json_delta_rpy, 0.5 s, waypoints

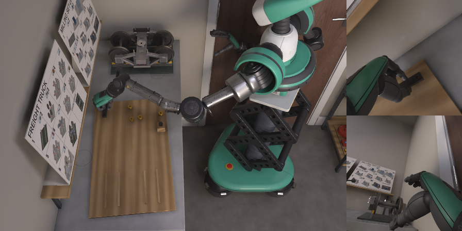R 364 -97 91, 70 69 -15, 29 -9 95, 96, tips 15 -12 123, 21 106 124, 4 106 125, -13 107 122, -28 104 102. L 639 512 43, 0 0 -100, -83 -56 0, 7, tips 15 -30 124, 15 -60 125, 6 -45 63, -10 -41 57, -22 -41 51. Base. Camera -150 1215 1299, 31 -52 -79, -87 -50 -1

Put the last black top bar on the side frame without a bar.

{"right": {"position": {"x": -0.6, "y": -0.4, "z": 0.0}, "thumb": {"thumb_x": 0.0, "thumb_y": 0.1, "thumb_z": 0.0}, "index": {"index_x": 0.0, "index_y": -0.1, "index_z": 0.0}, "middle": {"middle_x": 0.0, "middle_y": -0.1, "middle_z": 0.0}, "ring": {"ring_x": 0.0, "ring_y": -0.1, "ring_z": 0.0}, "little": {"little_x": 0.0, "little_y": -0.1, "little_z": 0.0}}, "left": {"position": {"x": 2.0, "y": -67.3, "z": 36.0}, "rotation": {"roll": -0.2, "pitch": 0.1, "yaw": -18.6}, "grip": 0.00, "thumb": {"thumb_x": 1.2, "thumb_y": -13.2, "thumb_z": -3.9}, "index": {"index_x": 2.0, "index_y": 13.1, "index_z": -4.3}, "middle": {"middle_x": 0.0, "middle_y": 0.0, "middle_z": -0.2}, "ring": {"ring_x": 0.1, "ring_y": -1.8, "ring_z": -0.8}, "little": {"little_x": 0.3, "little_y": -0.4, "little_z": 0.0}}, "base": {"forward": -0.2, "left": -0.1, "turn_left": 0.0}}
